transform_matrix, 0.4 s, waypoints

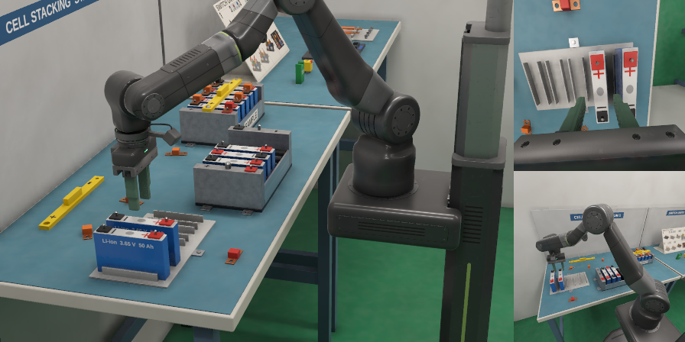R 487 434 145, 0 0 -100, 0 100 0, 43. Base. Camera -181 1769 845, 27 -87 -40, -96 -29 -3
matrix: -1.000 -0.001 -0.001 0.487 -0.001 1.000 -0.003 0.434 0.001 -0.003 -1.000 0.145; gripper: 0.043
base: 0.000 0.000 0.000

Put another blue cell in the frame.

matrix: -1.000 -0.001 -0.001 0.486 -0.001 1.000 -0.003 0.436 0.001 -0.003 -1.000 0.086
